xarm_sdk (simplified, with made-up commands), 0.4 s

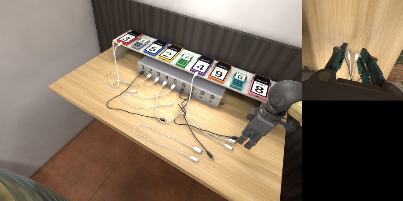R 537 -509 880, 0 0 -100, -85 53 0, 40. Camera 145 -172 1427, 68 7 -73, 16 -98 6
arm.set_servo_cartesian([536.5, -508.8, 880.4, -180.0, 0.1, -122.2])
arm.set_gripper_position(300)

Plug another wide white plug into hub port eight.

arm.set_servo_cartesian([533.8, -512.1, 872.4, -180.1, 0.2, -123.3])
